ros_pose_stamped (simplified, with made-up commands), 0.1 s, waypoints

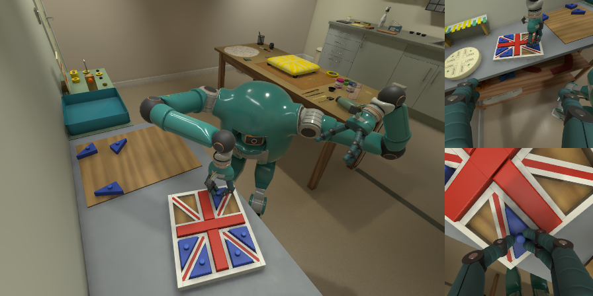R 473 -27 54, 0 -2 -100, -11 -99 2, 12, tips 0 -15 145, 12 14 146, -12 14 146. L 312 308 251, 51 -53 -68, -82 -54 -20, 126, tips 0 75 145, 12 -74 147, -12 -74 147. Base. Camera 1001 138 709, -74 -23 -63, -34 94 5
right_pose: {position: {x: 0.4729, y: -0.0272, z: 0.0537}, orientation: {x: 0.998, y: -0.056, z: 0.002, w: 0.008}}
right_gripper: {position: 0.0122}
right_thumb: {thumb_x: 0.0000, thumb_y: -0.0150, thumb_z: 0.1448}
right_index: {index_x: 0.0115, index_y: 0.0144, index_z: 0.1461}
right_middle: {middle_x: -0.0115, middle_y: 0.0142, middle_z: 0.1457}
left_pose: {position: {x: 0.3118, y: 0.3082, z: 0.2513}, orientation: {x: 0.788, y: -0.466, z: 0.388, w: 0.105}}
left_gripper: {position: 0.1261}
left_thumb: {thumb_x: 0.0000, thumb_y: 0.0752, thumb_z: 0.1454}
left_index: {index_x: 0.0115, index_y: -0.0741, index_z: 0.1465}
left_middle: {middle_x: -0.0115, middle_y: -0.0741, middle_z: 0.1465}
base: {forward: 0.0000, left: 0.0000, turn_left: 0.000}

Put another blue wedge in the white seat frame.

right_pose: {position: {x: 0.4729, y: -0.0276, z: 0.0548}, orientation: {x: 0.998, y: -0.056, z: 0.002, w: 0.008}}
right_gripper: {position: 0.0218}
right_thumb: {thumb_x: 0.0000, thumb_y: -0.0191, thumb_z: 0.1448}
right_index: {index_x: 0.0115, index_y: 0.0192, index_z: 0.1460}
right_middle: {middle_x: -0.0115, middle_y: 0.0189, middle_z: 0.1457}
left_pose: {position: {x: 0.3118, y: 0.3082, z: 0.2512}, orientation: {x: 0.788, y: -0.466, z: 0.388, w: 0.105}}
base: {forward: 0.0003, left: 0.0001, turn_left: 0.000}
